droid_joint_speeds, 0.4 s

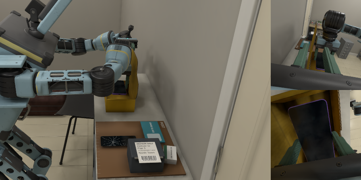R joints 121 7 -81 82 91 -99 -13, 505 28 97, -2 2 -100, -100 2 2, 72. L joints 92 47 -43 78 149 -73 111, 577 205 242, -1 -100 0, -100 1 0, 34. Torso joints 372. Base. Camera 340 -1285 717, 17 88 -43, 99 -15 8

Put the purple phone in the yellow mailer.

[-0.22, -0.07, -0.13, -0.06, -0.21, 0.18, -0.02, 0.39, 0.00, 0.00, 0.00, 0.01, 0.00, 0.00, 0.00, 0.69, 0.000, 0.000, 0.000, 0.000]
